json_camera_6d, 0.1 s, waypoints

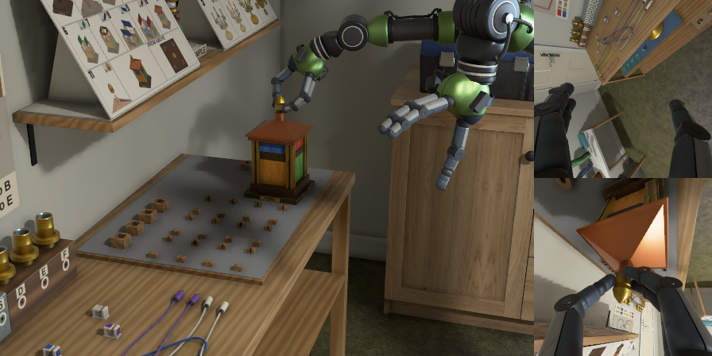R 38 -174 1945, -49 87 0, 75 42 -51, 13, tips 0 -18 145, 12 8 144, -12 16 147. L 232 -35 1261, -63 78 -2, 64 54 55, 126, tips 0 75 145, 12 -74 147, -12 -74 147. Base. Camera 790, 0 -93 -37
{"right": {"position": [0.038, -0.174, 1.945], "rotation": [0.439, 0.253, 0.862, 0.750, 0.424, -0.507], "gripper": 0.013, "thumb": [0.000, -0.018, 0.145], "index": [0.012, 0.008, 0.144], "middle": [-0.012, 0.016, 0.147]}, "left": {"position": [0.232, -0.035, 1.261], "rotation": [-0.441, -0.332, 0.834, 0.639, 0.537, 0.551], "gripper": 0.126, "thumb": [0.000, 0.075, 0.145], "index": [0.012, -0.074, 0.147], "middle": [-0.012, -0.074, 0.147]}, "base": [0.000, 0.000, 0.000]}

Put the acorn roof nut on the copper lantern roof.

{"right": {"position": [0.039, -0.170, 1.947], "rotation": [0.440, 0.252, 0.862, 0.751, 0.423, -0.508], "gripper": 0.000, "thumb": [0.000, -0.014, 0.144], "index": [0.012, 0.010, 0.146], "middle": [-0.012, 0.011, 0.144]}, "left": {"position": [0.232, -0.035, 1.261], "rotation": [-0.441, -0.328, 0.836, 0.642, 0.536, 0.549], "gripper": 0.126, "thumb": [0.000, 0.075, 0.145], "index": [0.012, -0.074, 0.147], "middle": [-0.012, -0.074, 0.147]}, "base": [0.000, 0.001, 0.000]}
